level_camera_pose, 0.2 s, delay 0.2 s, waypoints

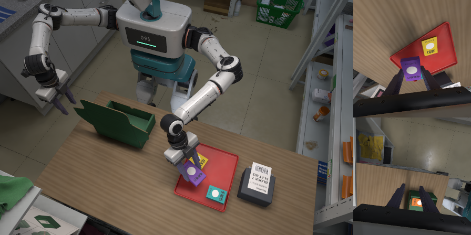R -470 821 591, 1 100 3, 37 -3 93, 48. L 53 907 330, 30 91 -30, 71 0 70, 57. Base. Camera 1004, -1 84 54, 100 1 0
R382705398501600503537497593048 L513727332530591470571500570057 B500500500

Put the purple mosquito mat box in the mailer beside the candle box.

R383705398501600503536497593048 L508723348514591460595499531055
